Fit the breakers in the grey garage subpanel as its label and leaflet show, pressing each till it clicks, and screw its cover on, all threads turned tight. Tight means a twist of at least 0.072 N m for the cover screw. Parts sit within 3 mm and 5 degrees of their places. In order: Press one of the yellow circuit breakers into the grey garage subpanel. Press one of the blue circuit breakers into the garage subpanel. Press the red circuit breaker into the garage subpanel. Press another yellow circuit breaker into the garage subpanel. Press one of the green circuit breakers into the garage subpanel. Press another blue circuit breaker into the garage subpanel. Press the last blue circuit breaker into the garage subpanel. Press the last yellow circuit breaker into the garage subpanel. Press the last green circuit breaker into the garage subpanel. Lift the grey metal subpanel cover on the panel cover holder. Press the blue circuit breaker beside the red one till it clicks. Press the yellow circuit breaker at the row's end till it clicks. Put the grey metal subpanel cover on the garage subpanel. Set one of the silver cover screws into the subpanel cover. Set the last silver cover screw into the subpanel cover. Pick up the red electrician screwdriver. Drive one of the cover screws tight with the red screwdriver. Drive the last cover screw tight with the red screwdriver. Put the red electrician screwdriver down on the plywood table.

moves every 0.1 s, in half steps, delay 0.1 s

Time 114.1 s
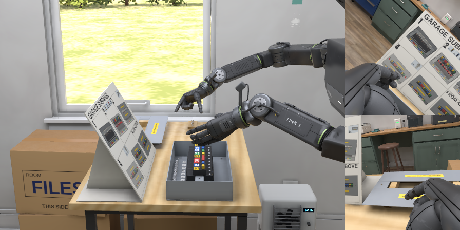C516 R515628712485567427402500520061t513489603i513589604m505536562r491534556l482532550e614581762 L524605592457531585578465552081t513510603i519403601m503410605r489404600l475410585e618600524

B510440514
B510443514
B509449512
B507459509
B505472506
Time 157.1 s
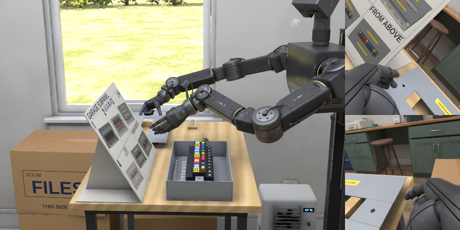C516 R476651770495567426400500507060t513489603i513588604m505536562r491534556l482532550e574605799 L492630687439543567557466575081t513510603i519400599m504411605r489404600l480416587e580616619

hold
hold
hold
hold
Li499501500m500501501
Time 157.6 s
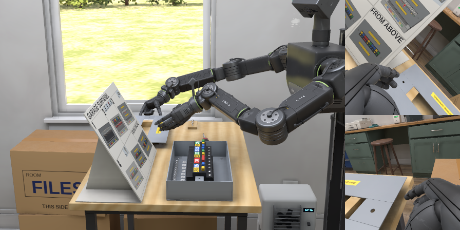C516 R476651770495567426400500507060t513489603i513588604m505536562r491534556l482532550e574605799 L496627687442540571561464571081t513510603i519400599m504411605r489404600l480416587e581616615

Li498504502m499513500r500507502l500501501
Li496507503m500539488r500534500l500516504
Li495509504m501549467r502558479l502542495
Li496508503m502537460r502553457l503550472
Lm501516469r503529458l502533461
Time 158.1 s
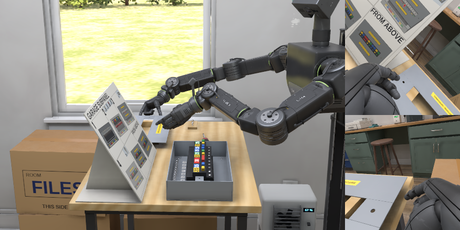C516 R476651770495567426400500507060t513489603i513588604m505536562r491534556l482532550e574605799 L496627687442540571561464571066t513510603i514408603m504456585r489451593l480446589e581616615

Ll502511470
Ll500500486
Lr500500496l501500495
Lr500500498l501500498
Lr500500498l501500499
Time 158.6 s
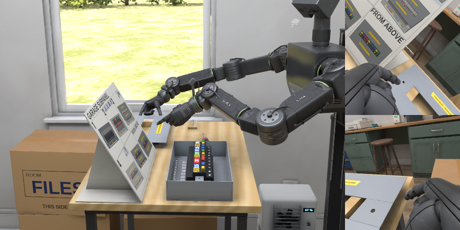C516 R476651770495567426400500507060t513489603i513588604m505536562r491534556l482532550e574605799 L496627687442540571561464571060t513510603i513411604m505463563r492467556l482468551e581616615

Ll500499499
hold
L510490495499502501500t500490501i500510501
L525474485494506500500t500485501
L544454470490510499500t500486501i500509501
L564436450483516498500t500494500i500507500
L573428426476522497500t500496501i500507501
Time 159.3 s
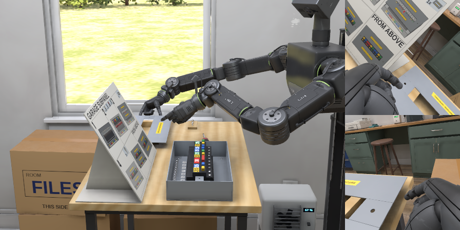C516 R476651770495567426400500507060t513489603i513588604m505536562r491534556l482532550e574605799 L501622684445544571564467570040t513496604i513423605m505463563r492467556l482467550e583613609

L569434400469526496500t500499500i500504500e545434397
L559446381463530496500e559430394
L549458366462534495500e571428395
L543464361460534493500e580436403
L540468358459536495500e584438414
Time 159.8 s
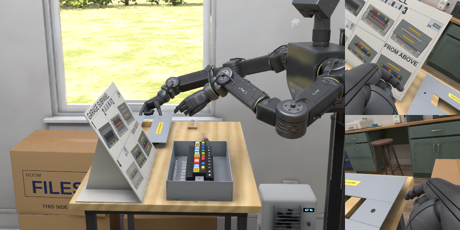C516 R476651770495567426400500507060t513489603i513588604m505536562r491534556l482532550e574605799 L511613664458559568575480563037t513495604i513427605m505463563r492467556l482467550e591604593

L536470360459534495500e584446425
L533476362459536495500e576448440
L527480366460534493500
L522486371460534493500
L518490376460534496500
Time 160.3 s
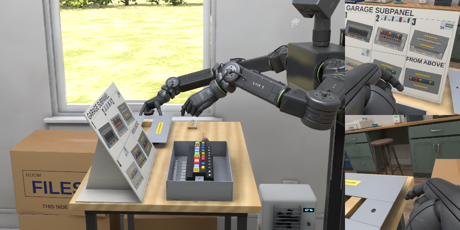C516 R476651770495567426400500507060t513489603i513588604m505536562r491534556l482532550e574605799 L518609634477580556588493547037t513495604i513427605m505463563r492467556l482467550e609591577

L513496382460534496500
L510502385459534495500
L507504388459534495500
L507506391459534495500
L507506391459534495500
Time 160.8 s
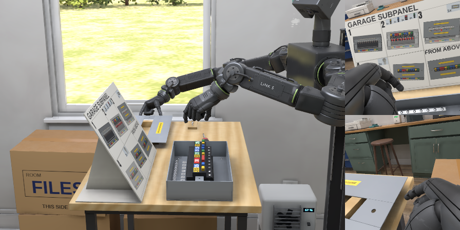C516 R476651770495567426400500507060t513489603i513588604m505536562r491534556l482532550e574605799 L520610611490593536597500526037t513495604i513427605m505463563r492467556l482467550e616588574

L507510391459534495500
L506514389459534495500e508490497
L505532394460532496500
L502558402463530496500
L502578418467526497500
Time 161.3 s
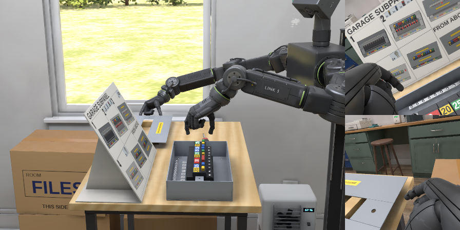C516 R476651769495567426400500507060t513489603i513588604m505536562r491534556l482532550e574605799 L521615589498599511600501503037t513495604i513427605m505463563r492467556l482467550e618587573

L501580439474520498500
L502566459483514498500
hold
L501518490494502500500
hold
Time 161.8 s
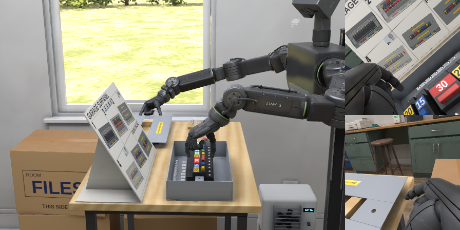C516 R476651769495567426400500507060t513489603i513588604m505536562r491534556l482532550e574605799 L521626581500600500600500493037t513495604i513427605m505463563r492467556l482467550e618590573

hold
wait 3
L503498503
L502498504
hold
L502500504
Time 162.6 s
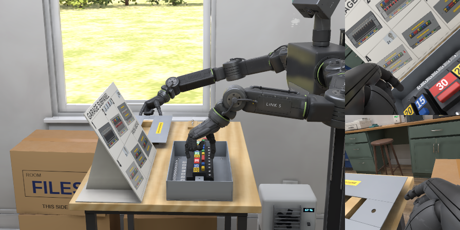C516 R476651769495567426400500507060t513489603i513588604m505536562r491534556l482532550e574605799 L521627581500600499600500494037t513495604i513427605m505463563r492467556l482467550e618590573

hold
hold
hold
L502512504500502500500
L502526507
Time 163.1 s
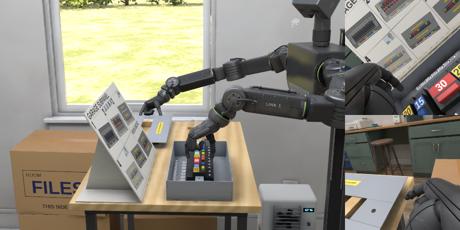C516 R476651769495567426400500507060t513489603i513588604m505536562r491534556l482532550e574605799 L521627581500600499600500494037t513495604i513427605m505463563r492467556l482467550e618590573

L502538510500504500500
L502542510
L502542510
L503538508
L503528506
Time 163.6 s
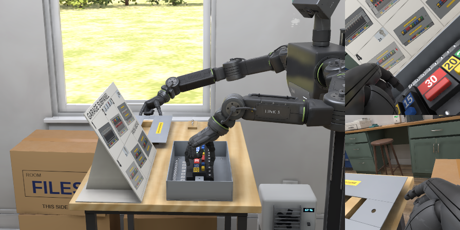C516 R476651769495567426400500507060t513489603i513588604m505536562r491534556l482532550e574605799 L521634583500600499600500492037t513495604i513427605m505463563r492467556l482467550e618592573

hold
hold
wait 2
Lt500498500i500504500
Lt500493500i500510500
Lt500489500i500513500
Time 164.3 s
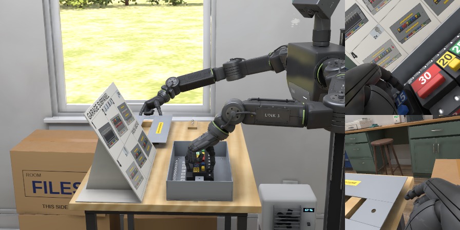C516 R476651769495567426400500507060t513489603i513588604m505536562r491534556l482532550e574605799 L521637583500600499600500492036t513494604i513428605m505463563r492467556l482467550e619594573

Lt500489500i500511500
Lt500494500i499500500
Lt500499500i500504500m500500499r500499499l500500499
Lt501491499i501512498m501500497r500500498l500500498
Lt501484497i502521495r500500497
Lt501483496m500500497l501500498
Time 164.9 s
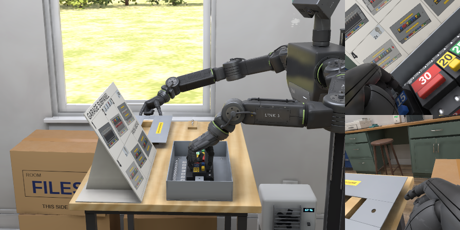C516 R476651769495567426400500507060t513489603i513588604m505536562r491534556l482532550e574605799 L521637583500600499600500492022t513485605i513437605m505463561r492466555l482467549e619594573

Lt502479495i503524494m500500497r500500498l501499498
Lt501479495r500500498
Lt501480495m500500497r500500498l500500498
Lr500500498l500500498
hold
Li502523493m500500498r500500498l500500498
L503494503497498500500
